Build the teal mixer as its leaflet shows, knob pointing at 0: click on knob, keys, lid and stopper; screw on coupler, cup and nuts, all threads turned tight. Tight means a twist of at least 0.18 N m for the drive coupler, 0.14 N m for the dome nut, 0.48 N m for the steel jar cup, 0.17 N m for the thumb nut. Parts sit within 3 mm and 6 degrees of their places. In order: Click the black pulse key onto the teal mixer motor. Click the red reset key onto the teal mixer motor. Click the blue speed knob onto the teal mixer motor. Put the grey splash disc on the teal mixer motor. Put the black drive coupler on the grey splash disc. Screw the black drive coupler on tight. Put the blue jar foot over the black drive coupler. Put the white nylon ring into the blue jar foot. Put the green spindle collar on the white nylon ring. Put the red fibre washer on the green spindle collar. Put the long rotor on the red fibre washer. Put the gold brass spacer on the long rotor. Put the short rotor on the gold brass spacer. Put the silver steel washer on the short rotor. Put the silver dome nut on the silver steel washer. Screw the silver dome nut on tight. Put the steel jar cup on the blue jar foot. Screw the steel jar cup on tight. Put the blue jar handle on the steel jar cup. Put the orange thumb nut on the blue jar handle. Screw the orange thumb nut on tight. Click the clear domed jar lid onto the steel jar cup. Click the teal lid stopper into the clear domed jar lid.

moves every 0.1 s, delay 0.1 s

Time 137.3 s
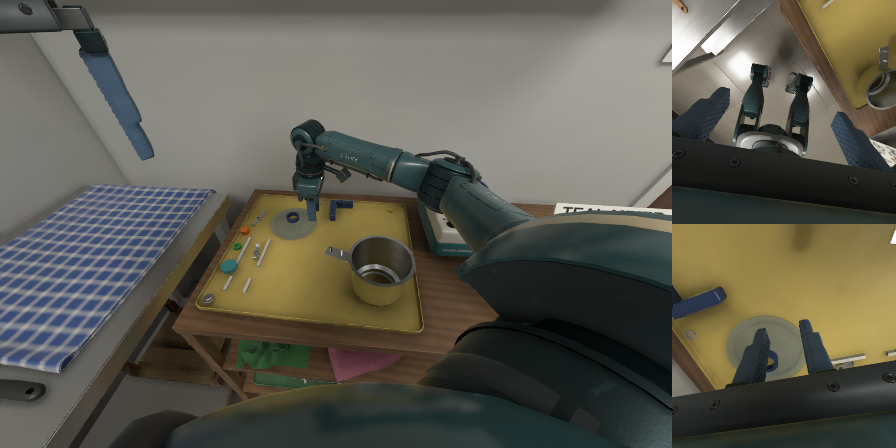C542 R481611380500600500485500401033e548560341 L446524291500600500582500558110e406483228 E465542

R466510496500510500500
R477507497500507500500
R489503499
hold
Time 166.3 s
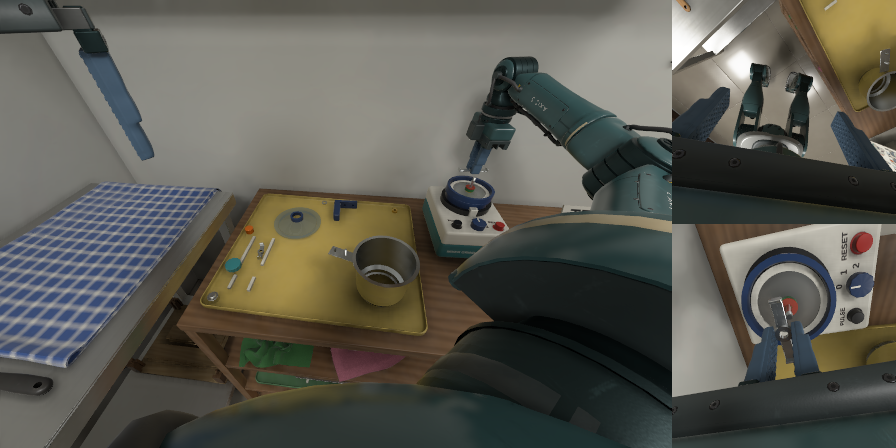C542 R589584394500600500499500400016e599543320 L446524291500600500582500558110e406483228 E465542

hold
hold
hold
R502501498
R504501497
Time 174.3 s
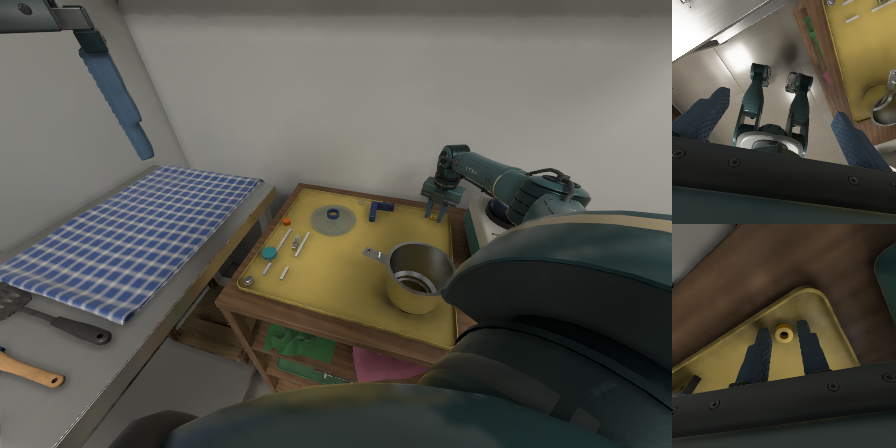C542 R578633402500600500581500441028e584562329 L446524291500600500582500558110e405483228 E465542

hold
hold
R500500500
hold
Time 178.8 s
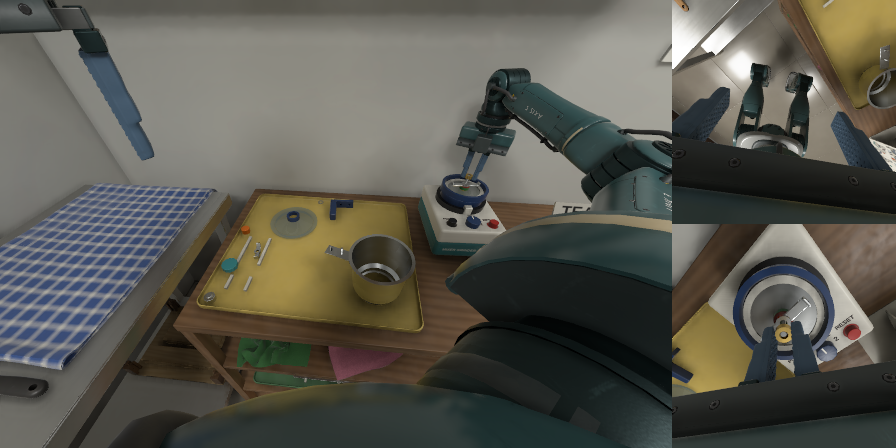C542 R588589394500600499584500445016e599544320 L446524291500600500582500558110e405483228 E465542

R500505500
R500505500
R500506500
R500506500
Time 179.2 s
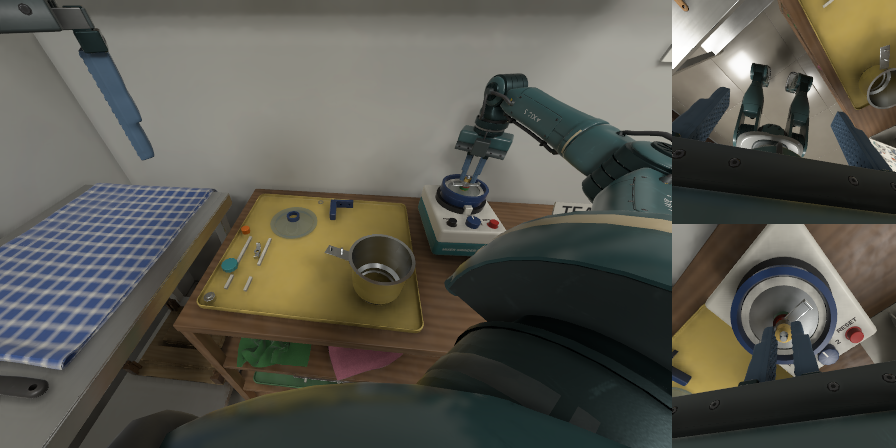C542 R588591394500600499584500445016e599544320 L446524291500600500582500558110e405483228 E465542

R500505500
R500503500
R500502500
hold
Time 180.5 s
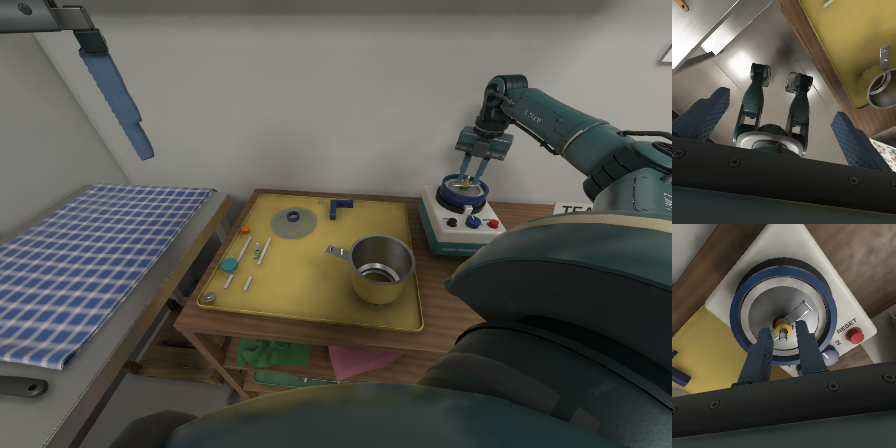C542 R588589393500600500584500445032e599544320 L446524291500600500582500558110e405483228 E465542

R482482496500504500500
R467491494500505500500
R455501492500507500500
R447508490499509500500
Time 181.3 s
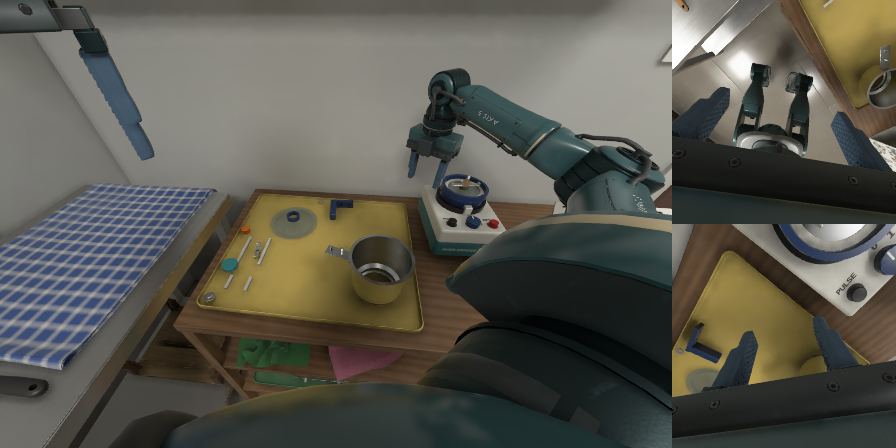C542 R552588386500600500570500429060e594548324 L446524291500600500582500558110e406483228 E465542

R442511489500510500500
R443511489500510500500
R443510489500510501500
R442510489500509501500
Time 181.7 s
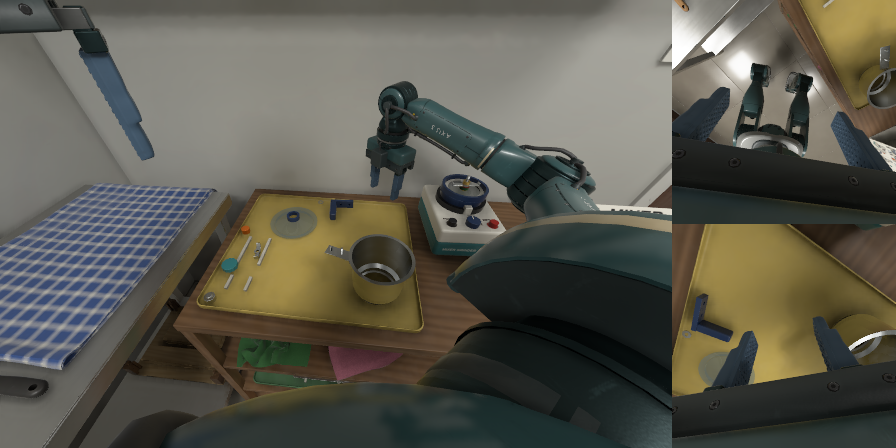C542 R526593381500600500559500419060e583555331 L446524291500600500582500558110e406483228 E465542

R442510489499509500500
R442510489499510500500e461503514
R442510489500510501500
R443510489501510501500
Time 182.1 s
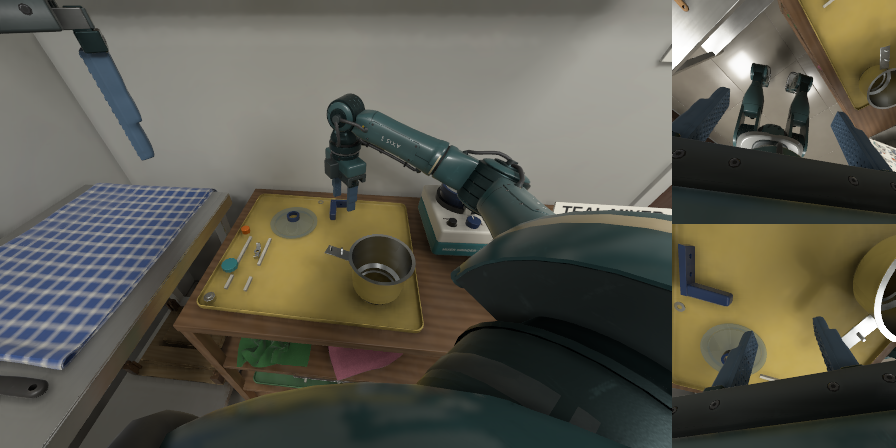C542 R500597376501600499546499411060e566559338 L446524291500600500582500558110e406483228 E465542

R443511488500510500500
R442510489500510500500
R442510489500509501500
R443511489500509501500
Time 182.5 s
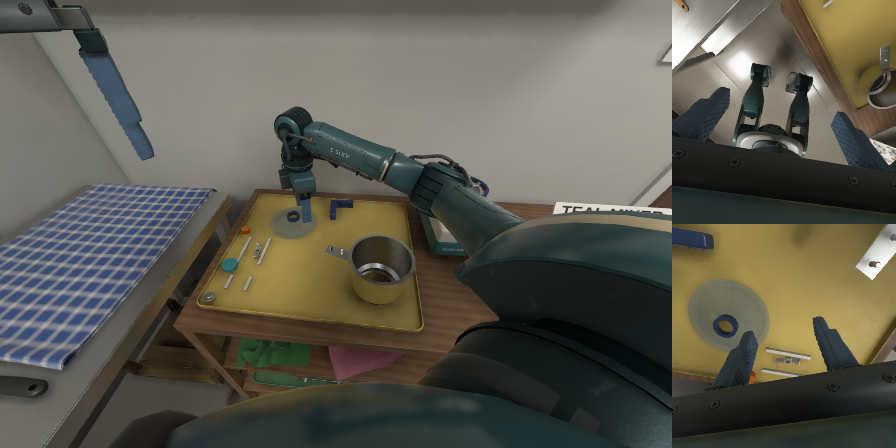C542 R471602370500600500531500405060e539562341 L446524291500600500582500558110e406483228 E465542

R444515488500510500500
R446520489500510500500
R451526491500509500500
R466531493500508501500
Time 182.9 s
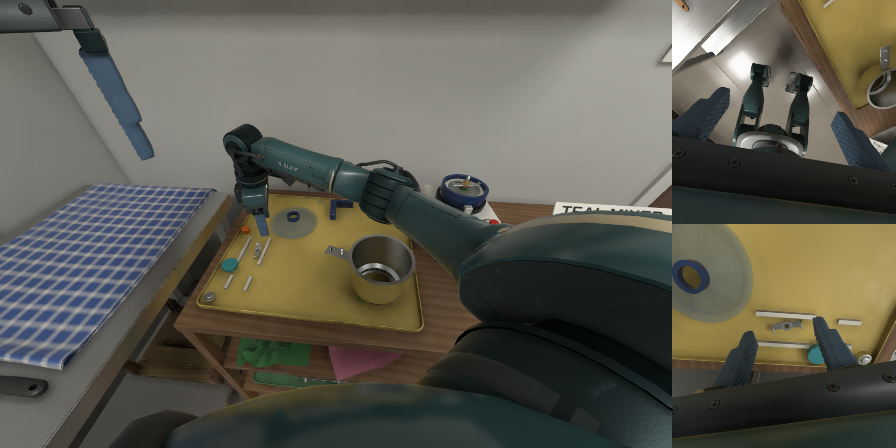C542 R450609366501600499518499402060e522563337 L446524291500600500582500558110e406483228 E465542

R481531496501506501500
R493525499
R498516500
R500508501
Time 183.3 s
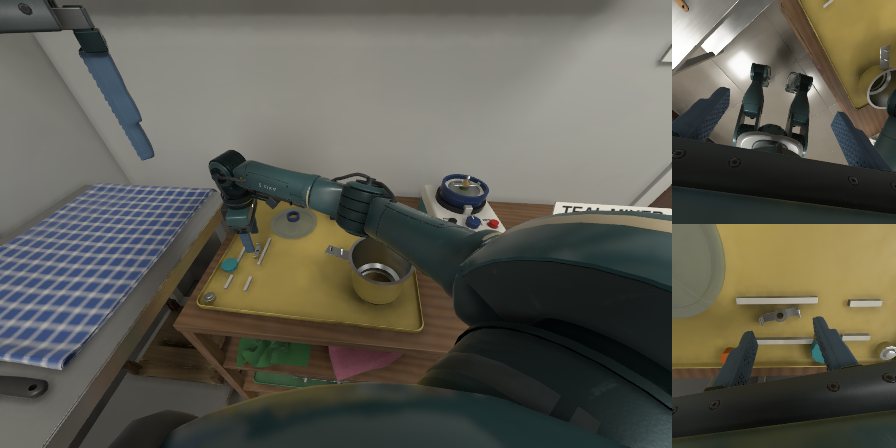C542 R443622364500600500511500401060e511566332 L446524291500600500582500558110e406483228 E465542

hold
hold
hold
R500501500
R499504500
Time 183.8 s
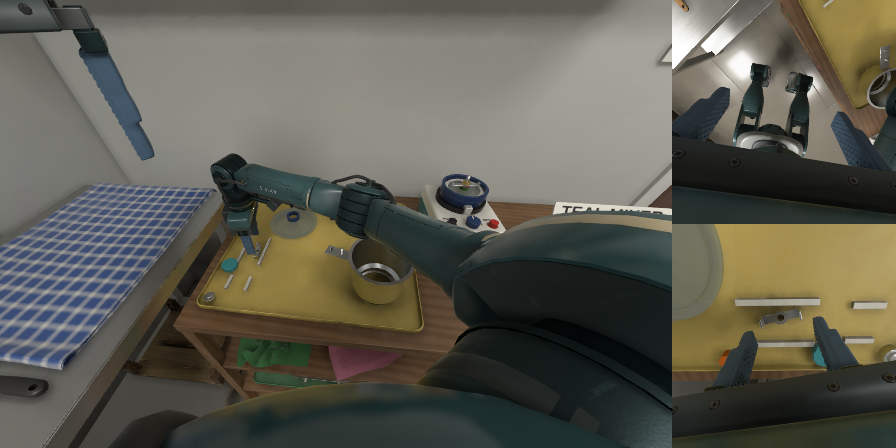C542 R443622364500600501511501401060e511566332 L446524291500600500582500558110e405483228 E465542

R499505501
R499505501
R499506501499501500500
R499506501
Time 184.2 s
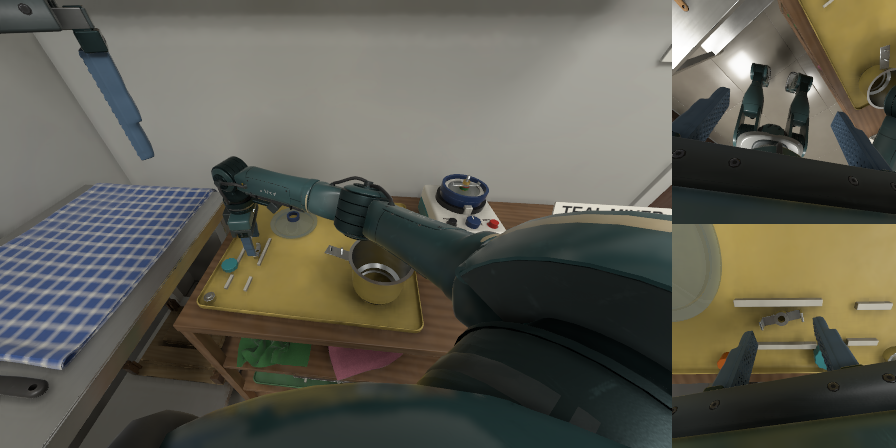C542 R442624365500600500511500401060e510567331 L446524291500600500582500558110e405483228 E465542

R499505501
R499505501
R499506501
R500506501
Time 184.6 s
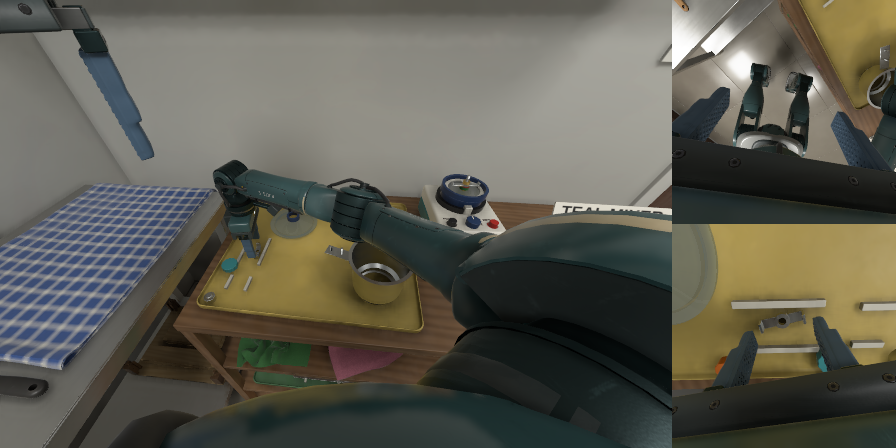C542 R442627365500600499510500401060e509567330 L446524291500600500582500558110e405483228 E465542

R500505500
R500505500
R500506500
R500506500
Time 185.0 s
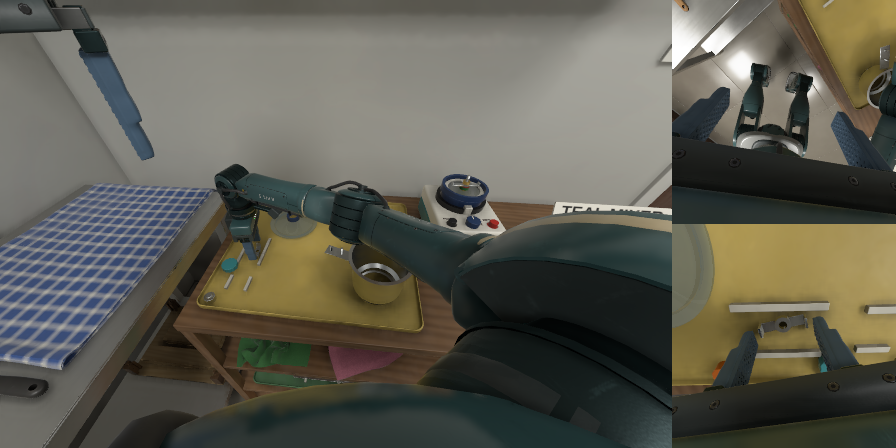C542 R442629365500600500510500401060e508568330 L446524291500600500582500558110e405483228 E465542

R499505500
R499505500
R500506500
R501506500
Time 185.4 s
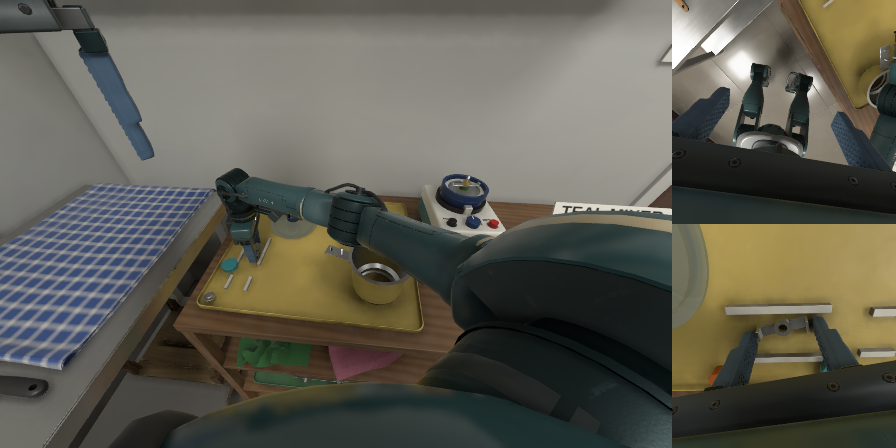C542 R442632365500600500510500401060e507568329 L446524291500600500582500558110e406483228 E465542

R500506500
R500500500
hold
hold
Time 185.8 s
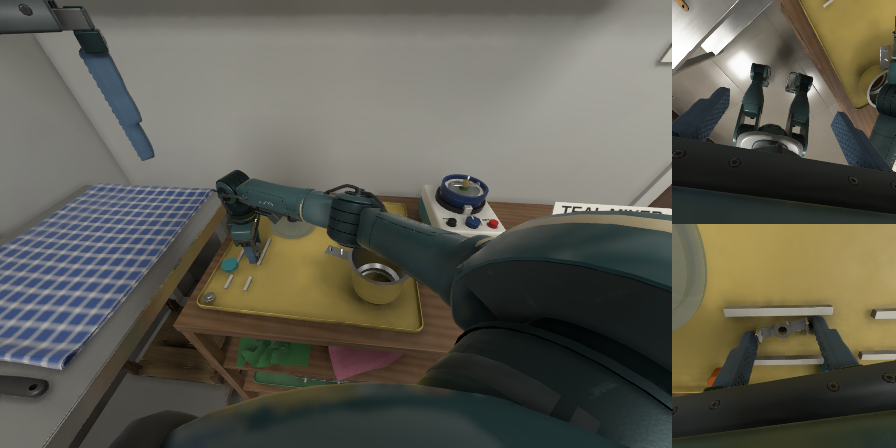C542 R442632365500600500510500401060e507569329 L446524291500600500582500558110e406483228 E465542

hold
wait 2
R500500500500499500500
R500500500500499500486
hold
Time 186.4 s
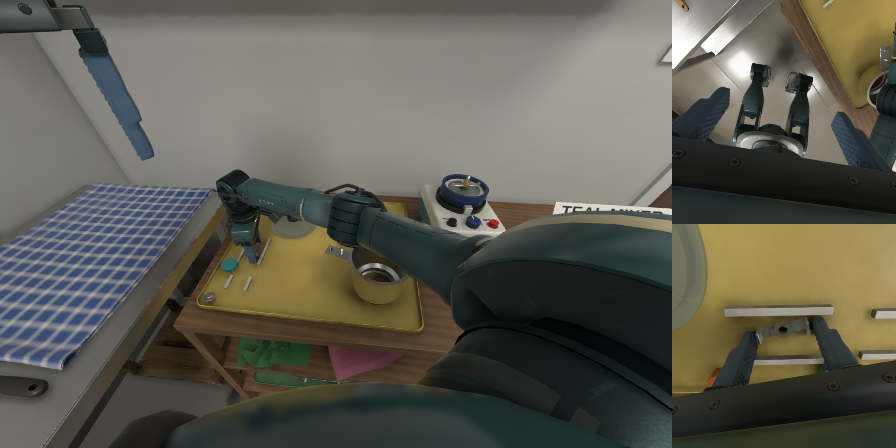C542 R442632365500600500511500401060e507569329 L446524291500600500582500558110e405483228 E465542

hold
hold
hold
R500500500500500500493
R500500500500500500504
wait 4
R500490500
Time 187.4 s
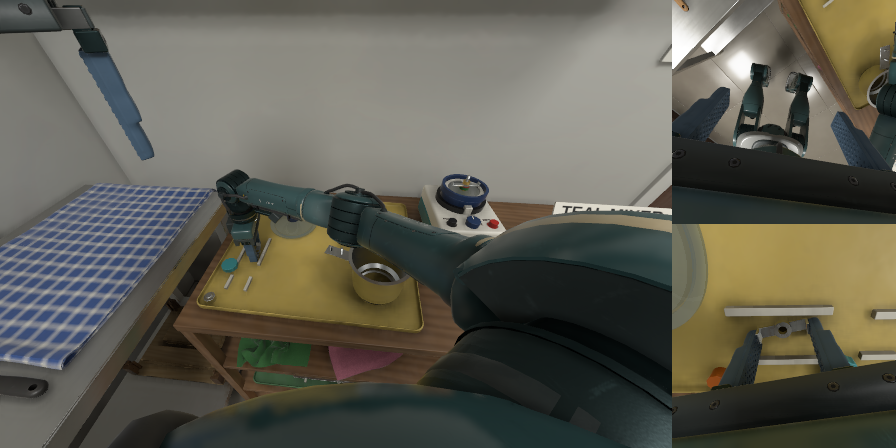C542 R442632365500600500511500401051e507569329 L446524291500600500582500558110e405483228 E465542

R502478500500501500500
R508465501500506500500
R516458503500511500500
R532459507500515500500
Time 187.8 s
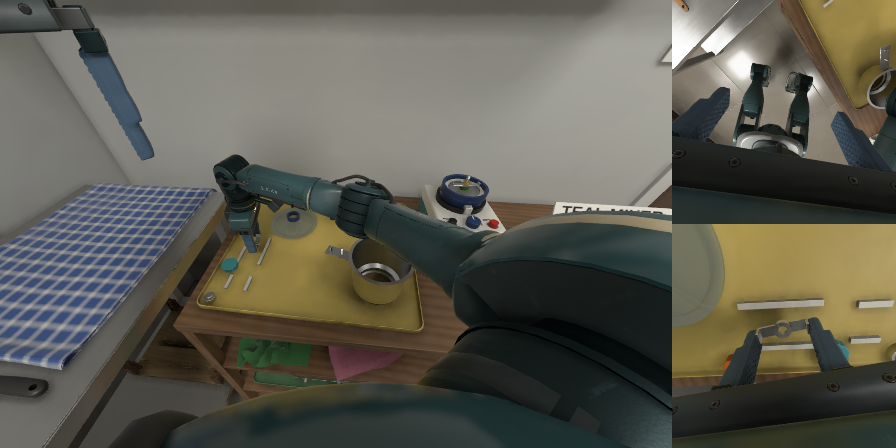C542 R445619366500600500502500400051e514565334 L446524291500600500582500558110e406483228 E465542

R547465510500518500500
R556474511499519500500
R559480511499519499500
R560484512499519499500
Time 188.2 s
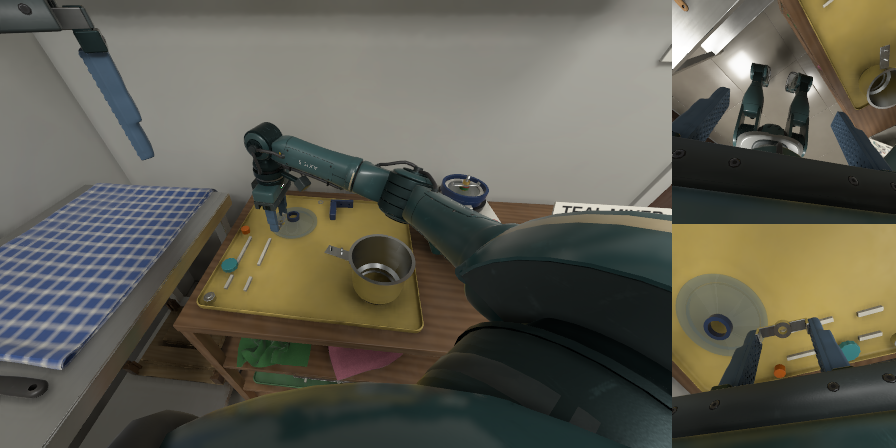C542 R465607370499600500478500402051e530564339 L446524291500600500582500558110e405483228 E465542

R561486512500519499500e550501500
R562487512500519500500e553493498
R561487512500519500500e552486496
R560487512499519500500
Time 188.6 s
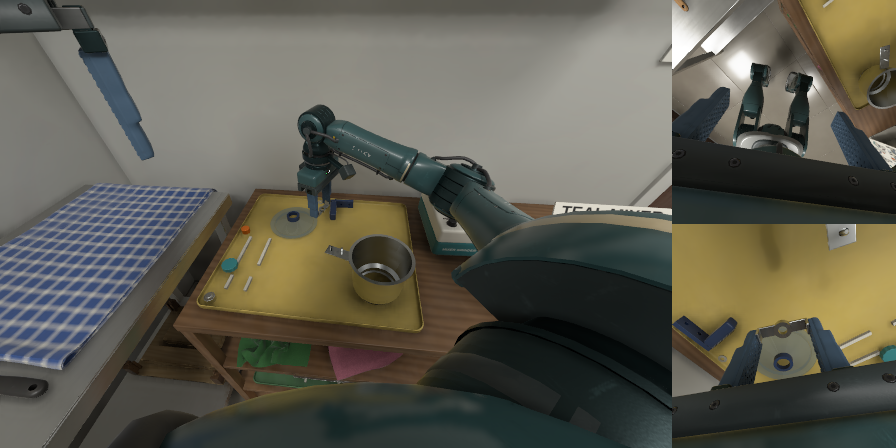C542 R495600376499600501447500415051e560561339 L446525291500600500582500558110e405483228 E465542

R560488512499519499500
R560487512500519499500
R560486511500518500500
R561486512500518500500
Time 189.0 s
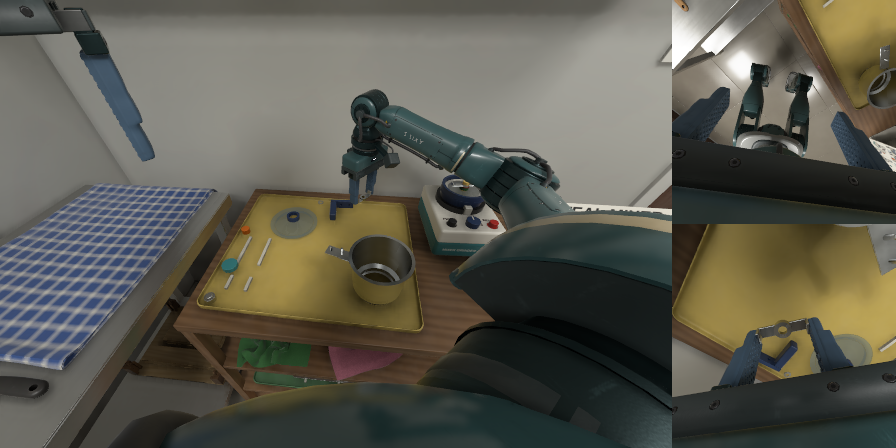C542 R522594381500600500425500434051e578556334 L446525291500600500582500558110e405483228 E465542

R560487512500519500500
R560487512500519500500
R560486512500519500500
R560487512500519499500
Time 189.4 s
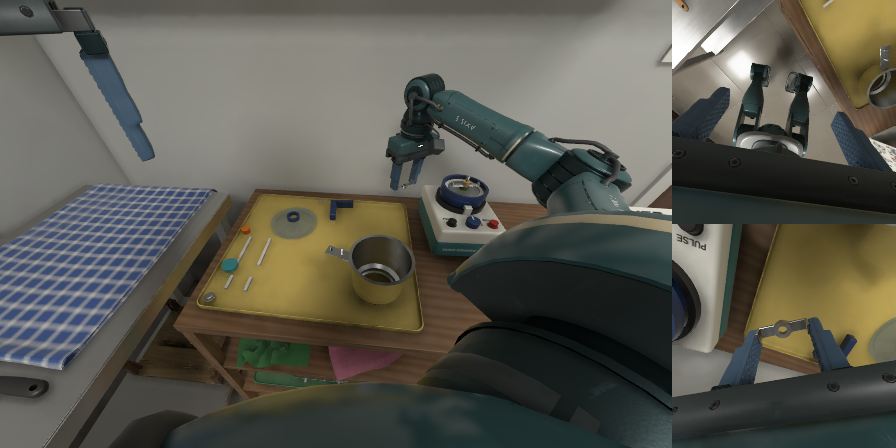C542 R549588387499600500409499458051e592549326 L446525291500600500582500558110e405483228 E465542

R560487512500518499500
R560487512500518500500
R558488511500518500500
R551493510500516500500
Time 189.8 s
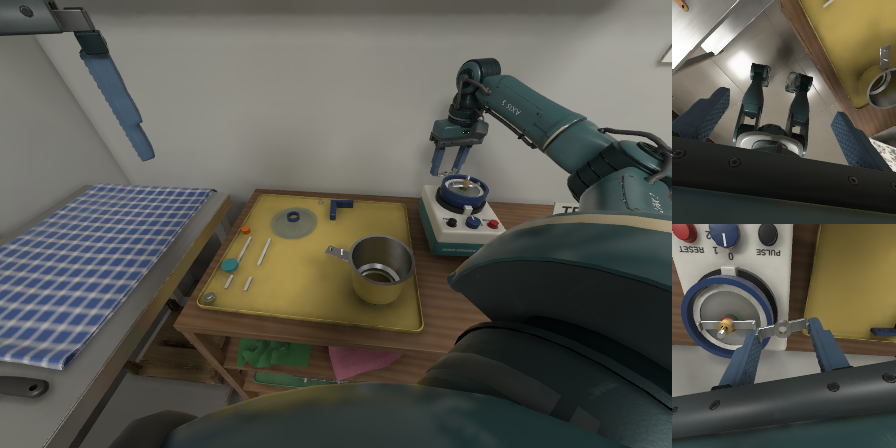C542 R572583392499600500402499482051e596545322 L446525291500600500582500558110e405483228 E465542

R542498508500513499500
R526505505500509499500
R511509502
R503507501500501499500
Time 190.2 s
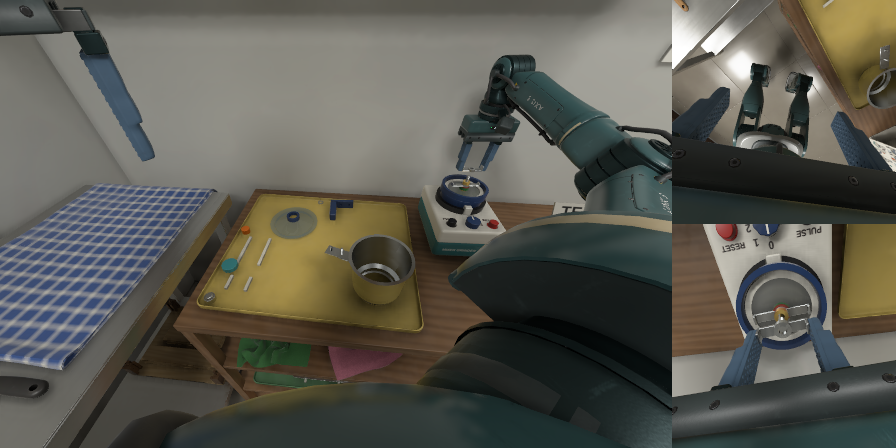C542 R588584394500600500400500500051e597544321 L446525291500600500582500558110e405483228 E465542

hold
hold
hold
R499501500500500501500
R499503502
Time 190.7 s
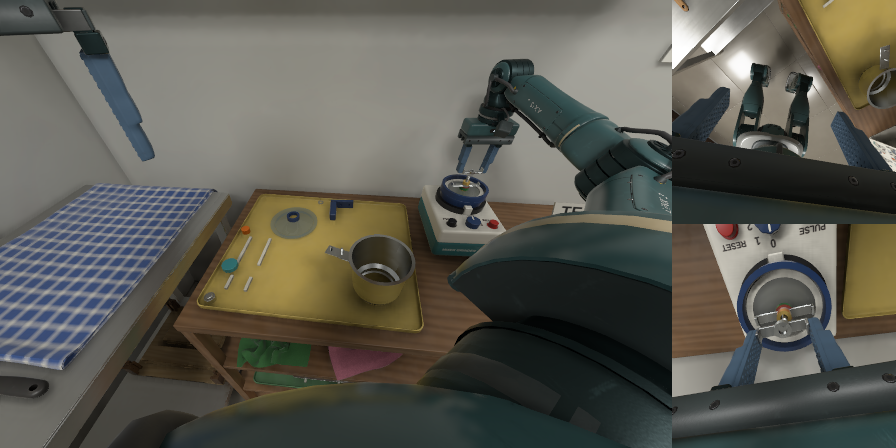C542 R588585395500600500400500500051e598544321 L446525291500600500582500558110e405483228 E465542

R499505502
R499505501
R500505500
R500506500
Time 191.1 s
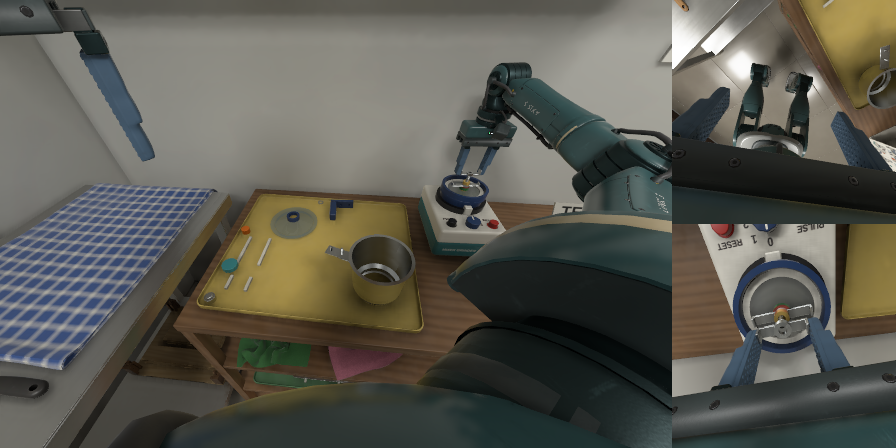C542 R588587395499600500400499500051e597545322 L446525291500600500582500558110e405483228 E465542

R500506500
R500505500
R500505500
R500505500
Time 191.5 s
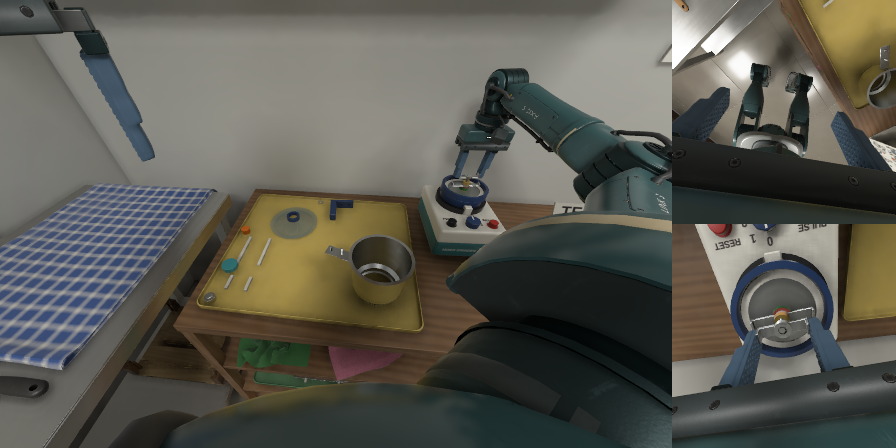C542 R588589395499600500400499500051e598545321 L446525291500600500582500558110e405483228 E465542

R500505500
R500505500
hold
hold
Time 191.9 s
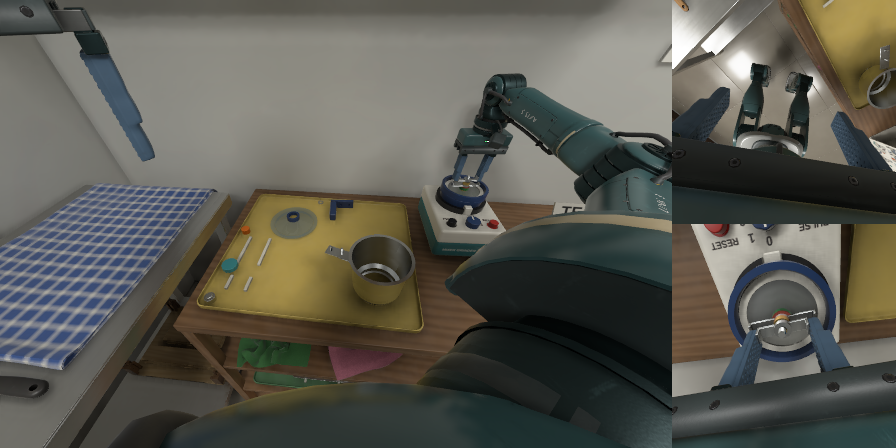C542 R588592395499600500400499500051e598545321 L446525291500600500582500558110e405483228 E465542

R500500500500500500510
R500500500500500500509
hold
hold
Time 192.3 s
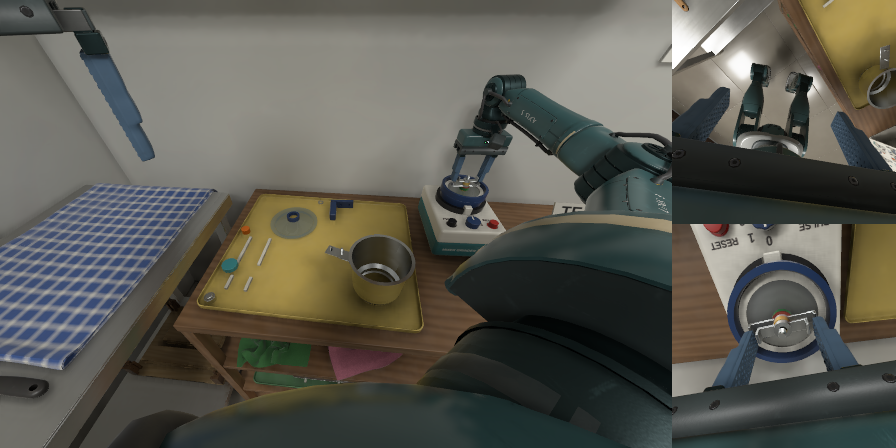C542 R588592395499600500400499500060e598545321 L446525291500600500582500558110e405483228 E465542

hold
R500492500
R500482500500500500468
R498480493500492500500
R497484483500482500500
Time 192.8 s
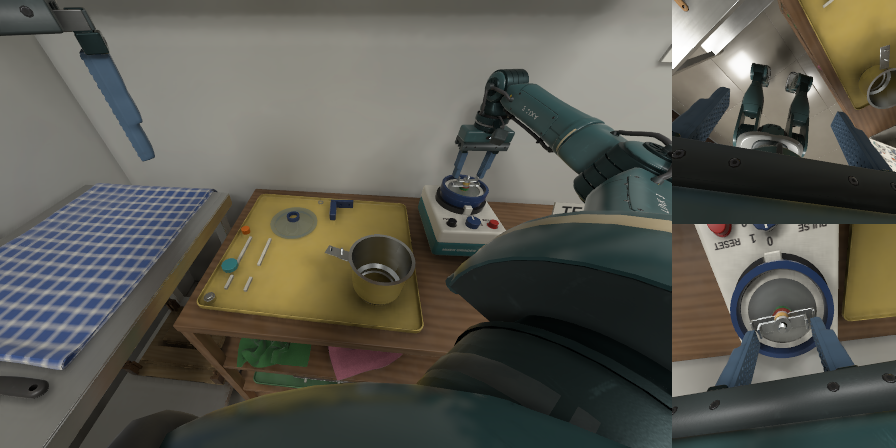C542 R588588395499600500400499500051e597545321 L446525291500600500582500558110e405483228 E465542

R496490475501474500500
R494497469501469500500
R493502465500468500500
R493504465499468500500e517479471
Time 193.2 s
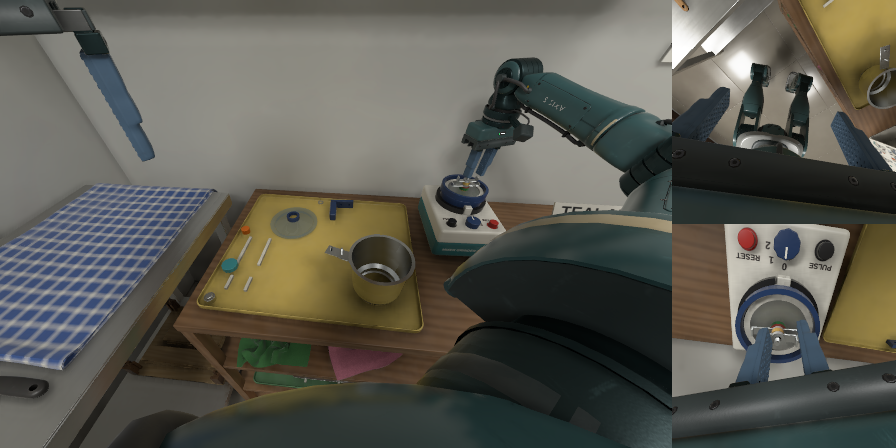C542 R586583385499600501407500464028e605538312 L446525291500600500582500558110e405483228 E465542

R494504468499470500500e513484475
R495503472500474500500
R497502481500483500500
hold
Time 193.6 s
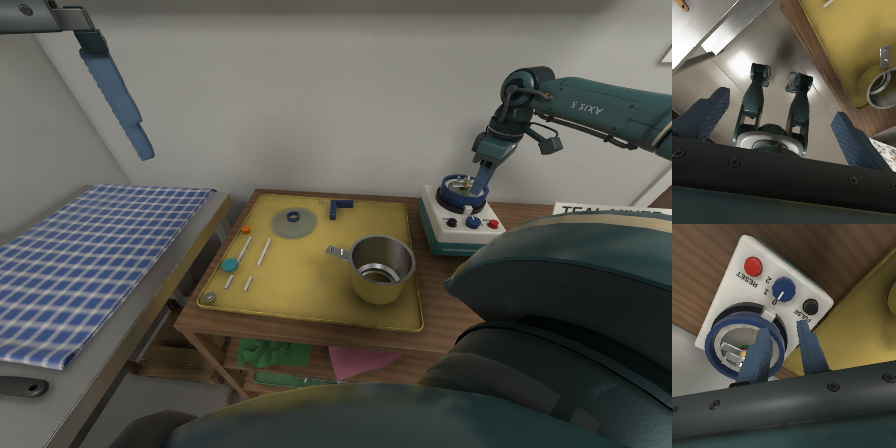C542 R583585371499600500432500427028e612529300 L446525291500600500582500558110e405483228 E465542

hold
hold
hold
B500500502
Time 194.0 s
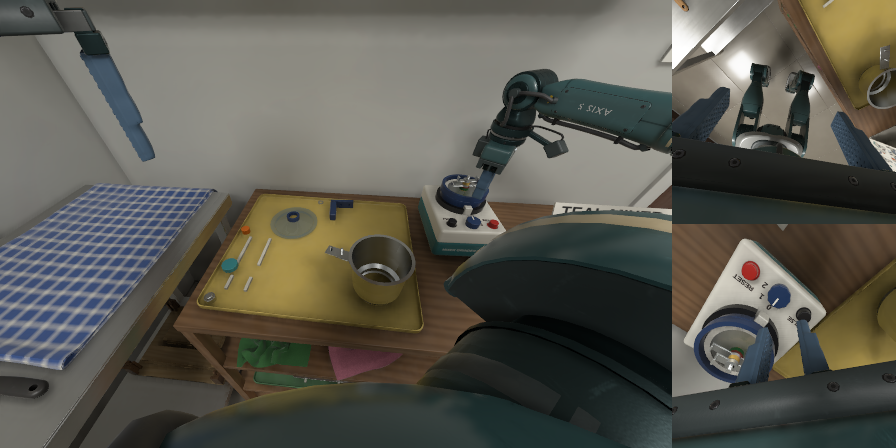C542 R583585369499600500436500423028e612528299 L446525291500600500582500558110e405483228 E465542

B502501510
B505504523
B508506537
B511508550
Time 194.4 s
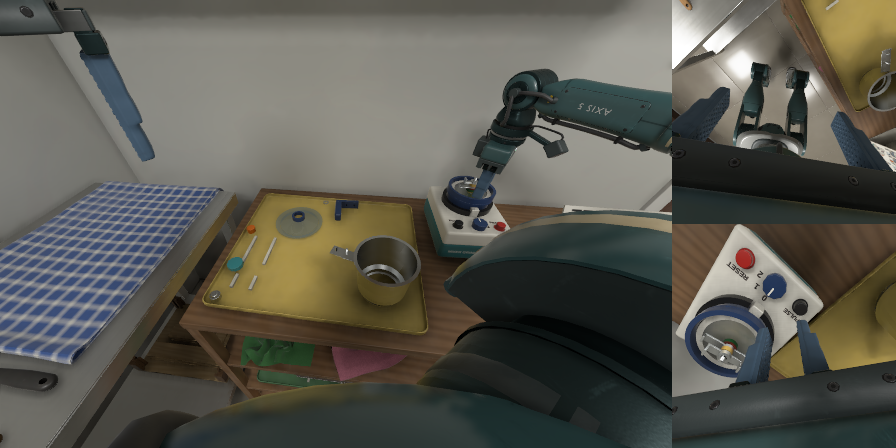C542 R583585369499600500436499423028e612528299 L446525291500600500582500558110e405483228 E465542

B513509560
R499500500 B514510567
B515511570
R500500499500499500500 B515511571
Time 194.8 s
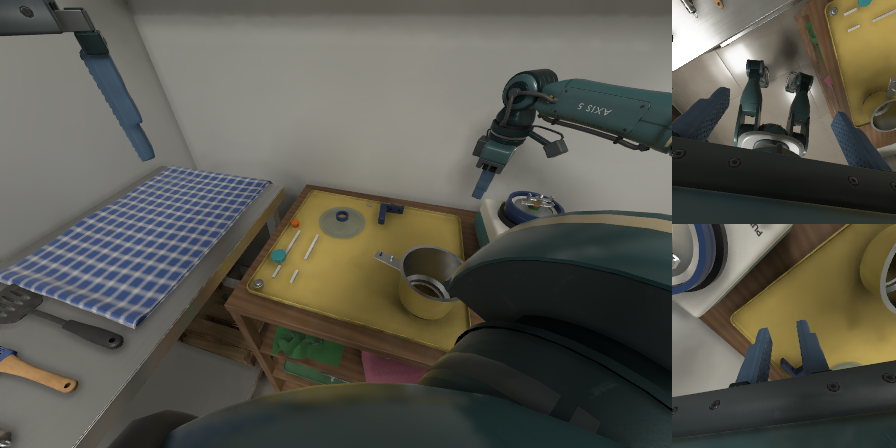C542 R583585369499600500436499424028e609528303 L446525291500600500582500558110e404483226 E465542

B515511569
B513510565
B512508556
B509507545
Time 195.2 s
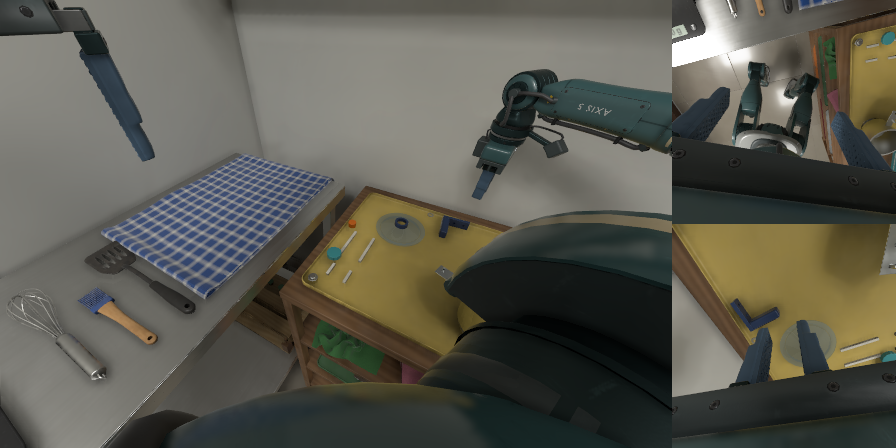C542 R583585369499600500436499423028e612528299 L446525291500600500582500558110e406483228 E465542

B507505533
B504503519
hold
hold
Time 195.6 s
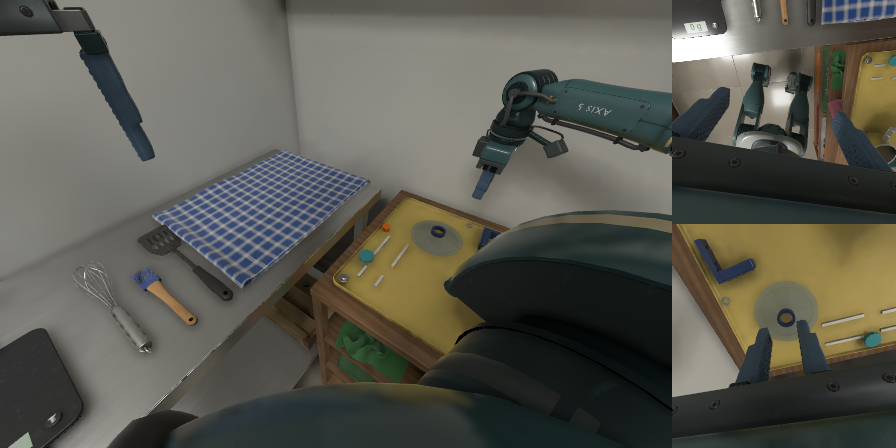C542 R583585369500600500436499423028e613528299 L446525291500600500582499558110e406483228 E465542

hold
hold
hold
R506506506500490500500
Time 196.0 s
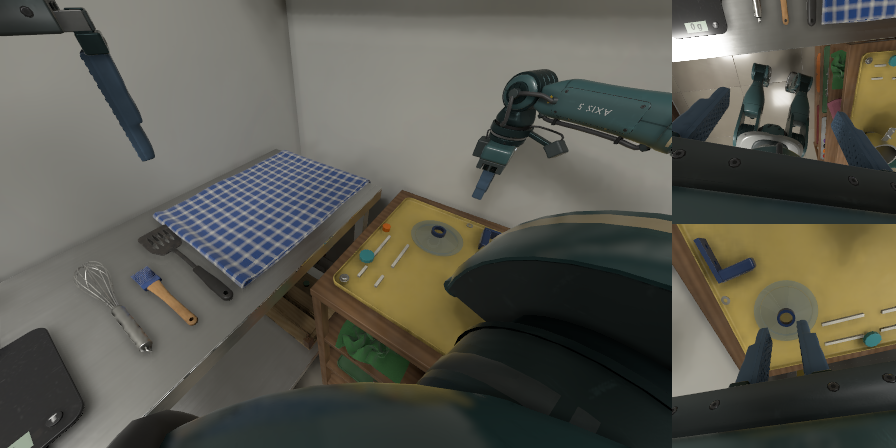C542 R583585369499600500436499423028e612528299 L446525291500600500582500558110e405483228 E465542

R512512513500480500500
R515516517500474500500
R516518519500471500500
R517519520501469499500
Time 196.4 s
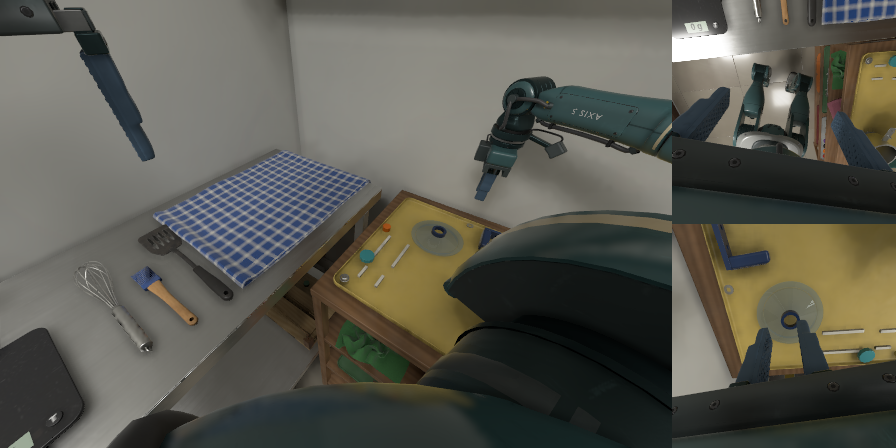C542 R587590374499600500458499409028e611530302 L446525291500600500582500558110e405483228 E465542

R518519520501469499500
R517519519500469500500
R517519519500469500500
R516521518501469499500
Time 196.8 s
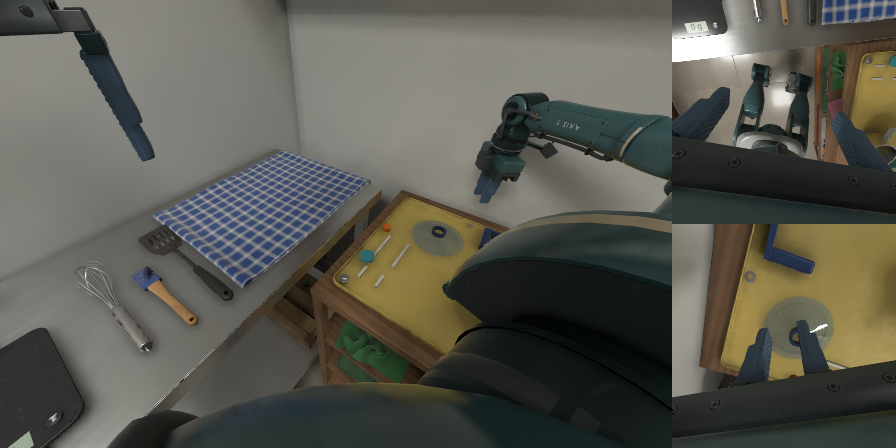C542 R596599383499600499509499400028e607537310 L446525291500600500582500558110e405483228 E465542

R515523517501469499500
R513525515501469500500
R511526513500470500500
R508528510500470499500
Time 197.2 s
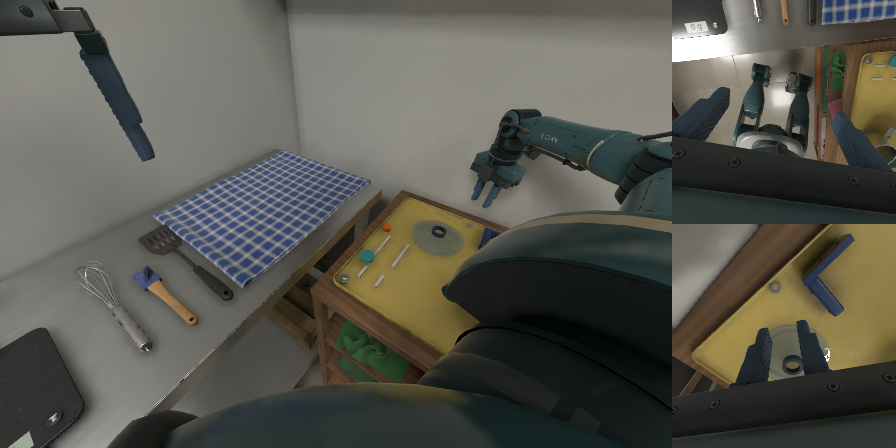C542 R602608390499600500549500413028e603542315 L446525291500600500582500558110e405483228 E465542

R505529507501471499500
R503525503501480499500
R502519501500490500500
R501510500
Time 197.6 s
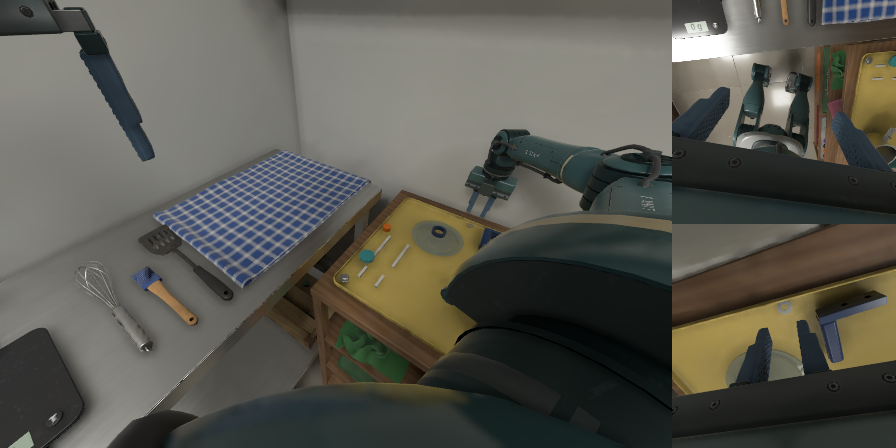C542 R604620393500600500579500438028e599548319 L446525291500600500582500558110e405483228 E465542

hold
hold
hold
hold
hold
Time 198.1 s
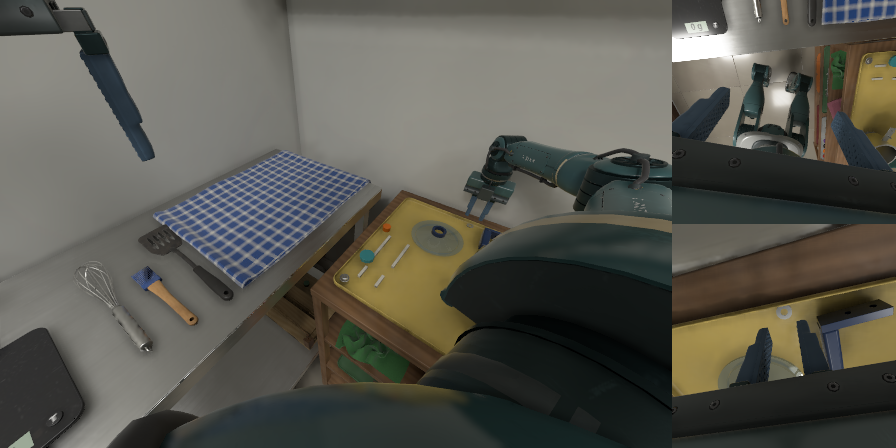C542 R605623393500600500580500441028e598549320 L446525291500600500582500558110e405483228 E465542

R501514500
R501526500
R500527500
R501520500
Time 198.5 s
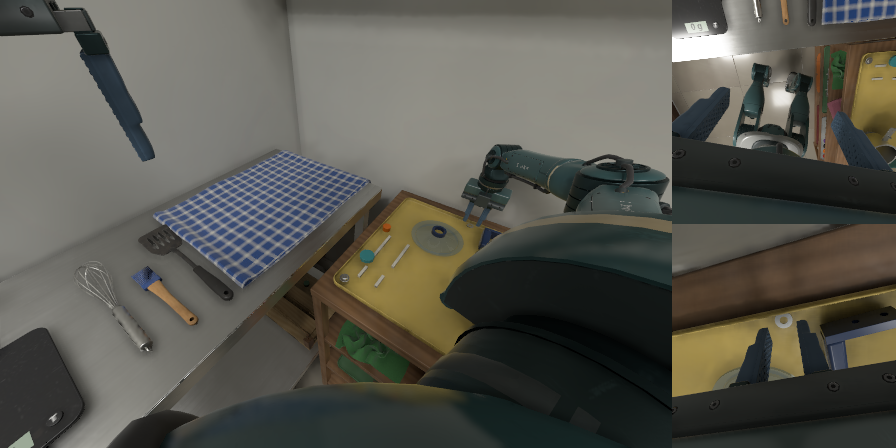C542 R605630393500600500580500441028e597552321 L446525291500600500582500558110e405483228 E465542

R500510500
R500503500
hold
hold
R500502500500500500481
